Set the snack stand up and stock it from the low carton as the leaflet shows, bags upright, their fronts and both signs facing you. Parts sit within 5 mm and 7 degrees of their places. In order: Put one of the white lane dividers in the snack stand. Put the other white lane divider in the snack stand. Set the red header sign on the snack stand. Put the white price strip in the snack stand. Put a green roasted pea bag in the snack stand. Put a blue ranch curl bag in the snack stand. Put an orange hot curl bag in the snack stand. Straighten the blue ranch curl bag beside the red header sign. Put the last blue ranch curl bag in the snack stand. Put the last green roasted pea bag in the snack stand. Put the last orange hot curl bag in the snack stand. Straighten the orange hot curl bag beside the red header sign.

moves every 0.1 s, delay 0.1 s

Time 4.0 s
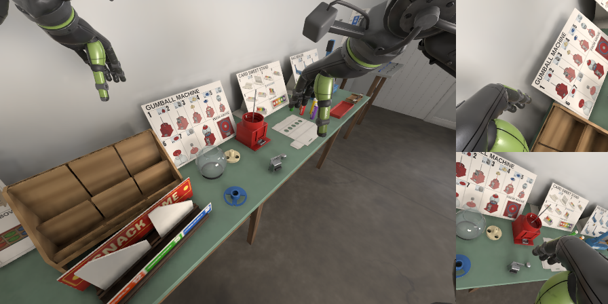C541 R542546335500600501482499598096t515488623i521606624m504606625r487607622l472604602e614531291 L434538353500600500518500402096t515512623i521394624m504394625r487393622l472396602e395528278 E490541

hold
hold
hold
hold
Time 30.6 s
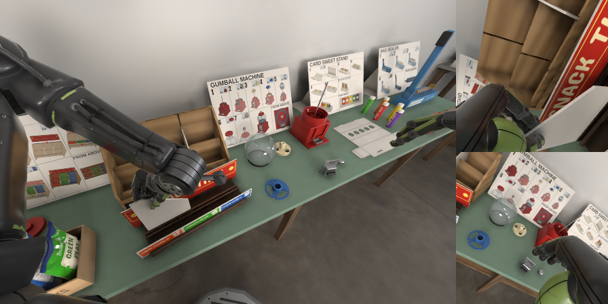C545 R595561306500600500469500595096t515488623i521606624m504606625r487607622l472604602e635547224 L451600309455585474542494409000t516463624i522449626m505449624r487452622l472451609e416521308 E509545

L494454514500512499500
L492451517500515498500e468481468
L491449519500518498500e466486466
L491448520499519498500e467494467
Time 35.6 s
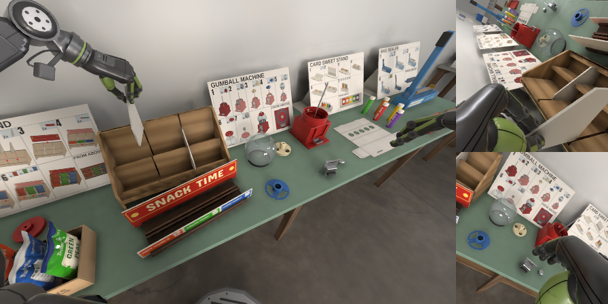C545 R595561306500600500469500595096t515488623i521606624m504606625r487607622l472604602e635547224 L428564370488594530403496474000t516464625i522450625m505449623r487453622l472451609e383537285 E509545

L501504498
L501510497501499501500
L502518496501497501500
L503525495501496501500e494505492
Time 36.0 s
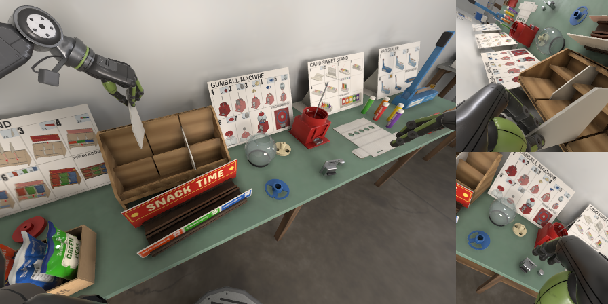C545 R595561306500600500469500595096t515488623i521606624m504606625r487607622l472604602e635547224 L428568370486594531404495472000t516464625i522450625m505449623r487453622l472451609e382538284 E509545

L503531495501496501500
L503530495502496501500
L502527496501496501500t502481493i498509497r501505497
L501522497
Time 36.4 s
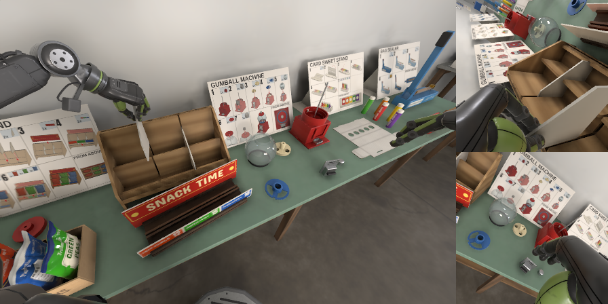C545 R595561306500600500469500595096t515488623i521606624m504606625r487607622l472604602e635547224 L429580368483593531406494467000t516464625i522450625m505449623r487452622l472451609e380541282 E509545

L500516498501499500500
L499513499
L498511500t500482493i500512495r501503499
L498509500
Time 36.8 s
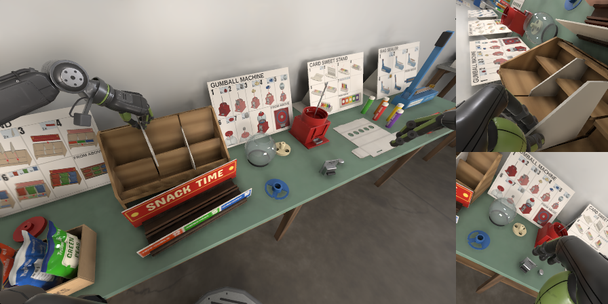C545 R595561306500600500469500595096t515488623i521606624m504606625r487607622l472604602e635547224 L430587367483593532406494466000t516463624i520448626m505449623r488454621l472451609e379543281 E509545

L499509497
L500509496
hold
hold
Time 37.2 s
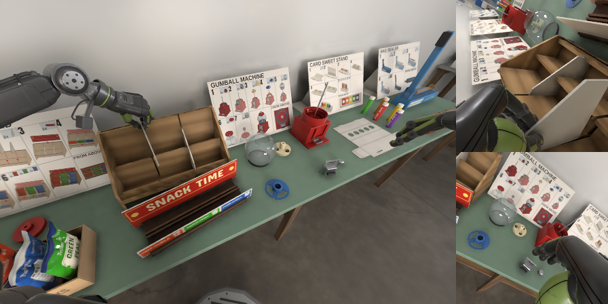C545 R595561306500600500469500595096t515488623i521606624m504606625r487607622l472604602e635547224 L430587368483593533406495465000t515462624i521447626m505449624r488453622l472451609e378544281 E509545

hold
L499506496t503484494m500502499
L498503497
L498499498
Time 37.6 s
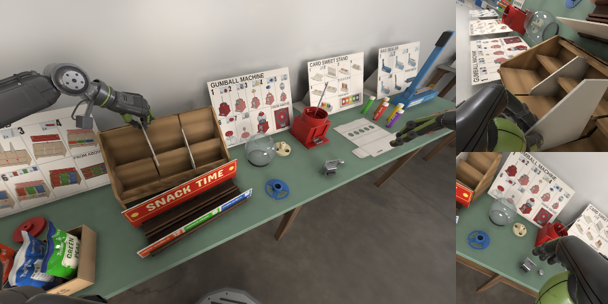C545 R595561306500600500469500595096t515488623i521606624m504606625r487607622l472604602e635547224 L430587368483593533406495465000t515462624i521447626m505449624r488453622l472451609e378544280 E509545

L498495499i499514494
L498493499
L499492500
L500494499
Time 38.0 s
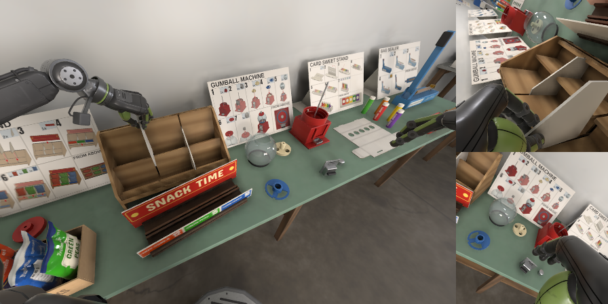C545 R595561306500600500469500595096t515488623i521606624m504606625r487607622l472604602e635547224 L430586368482593532406494466000t517463624i523448626m505449623r488453622l472451609e379543280 E509545

L500496499
hold
hold
L500499499501501501500
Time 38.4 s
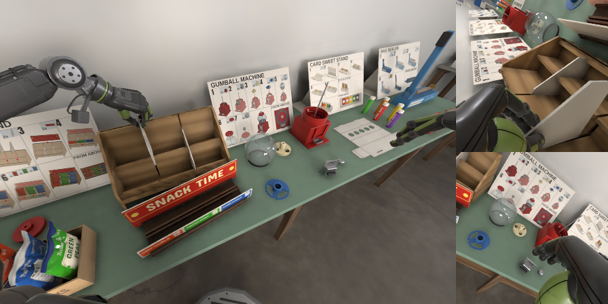C545 R595561306500600500469500595096t515488623i521606624m504606625r487607622l472604602e635547224 L430585368483593532406494466000t517463624i523448626m505449623r488453622l472451609e379543281 E509545

hold
L499499498503503502500
L499500497504504502500
L499503497503503501500
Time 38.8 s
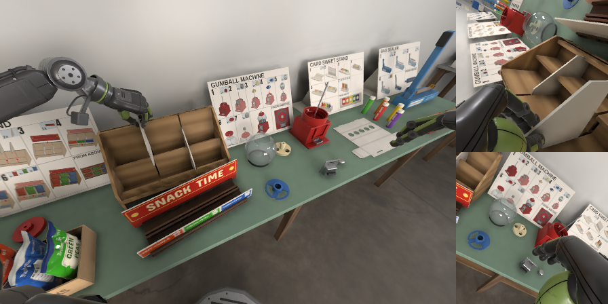C545 R595561306500600500469500595096t515488623i521606624m504606625r487607622l472604602e635547224 L429585368481592535405493469000t517463624i523448626m505449623r488453622l472451609e379543280 E509545

L500506497502502501500
L500508497t500483494i496514494
L500509497
L500507498
